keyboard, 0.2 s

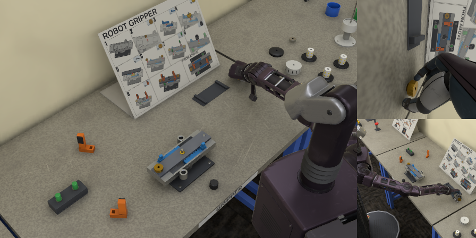R 229 1034 1282, 32 70 64, -90 0 44, 23, tips 13 15 104, 13 64 105, 5 37 62, -8 34 55, -18 33 50. Base. Camera 1046, 0 70 72, 100 0 0

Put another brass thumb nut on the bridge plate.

> x2 thumb 0 3 0 index 0 -3 0
